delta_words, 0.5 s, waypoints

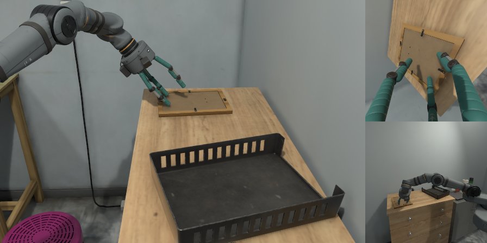R -37 455 1075, 63 77 6, -29 32 -90, 80. Base. Camera 500, 0 47 88, 100 0 0

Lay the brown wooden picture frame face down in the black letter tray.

R left 35 down 6 near 4 tipaway 0 B500500500
